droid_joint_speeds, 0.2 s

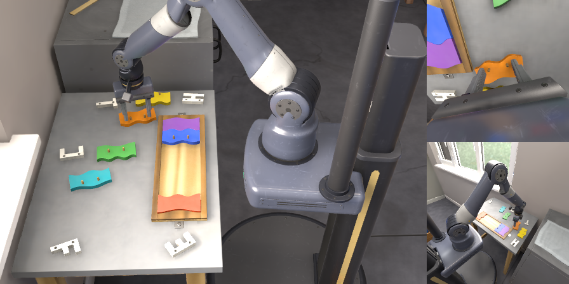R joints 16 48 86 0 46 54, 512 -132 880, -1 0 -100, 94 34 -1, 59. Torso joints 537. Base. Camera 174 1019 1921, 7 -71 -70, -100 -9 0

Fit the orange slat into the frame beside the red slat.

[0.00, 0.04, 0.00, 0.00, -0.03, 0.00, 0.46, 0.000, 0.000, 0.000, 0.00]
